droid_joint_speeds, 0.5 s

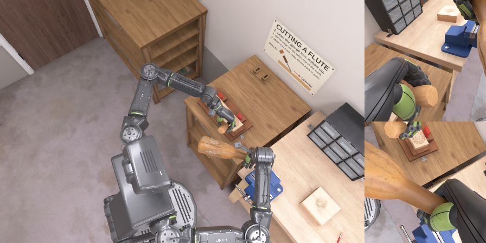R joints 89 22 -73 86 88 -93 22, 478 -46 1072, -37 -23 -90, 65 63 -42, 0, tips 13 52 118, 20 40 121, 5 35 118, -11 44 118, -30 49 109. L joints 98 61 -101 107 104 -45 22, 476 163 1030, -23 -36 -91, -89 46 5, 23, tips -15 -27 117, 22 -61 123, 5 -69 126, -9 -77 122, -26 -72 109. Torso joints 456. Base. Camera 107 -254 2278, 14 39 -91, 93 -37 -2

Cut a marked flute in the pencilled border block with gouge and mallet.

[0.02, -0.01, 0.01, -0.01, 0.01, -0.02, 0.00, 1.00, -0.002, 0.000, -0.002, 0.000, -0.003, -0.002, 0.000, 0.000, 0.000, 0.000, 0.000, 0.000, 0.006, -0.001, -0.001, -0.06, -0.44, -0.18, -0.10, -0.64, 0.36, 0.08, 0.91, 0.000, 0.000, 0.000, 0.000, 0.000, 0.000, 0.000, 0.000, 0.000, 0.000, 0.000, 0.000, 0.000, 0.000, 0.000, -0.013, 0.000, 0.000, 0.000]
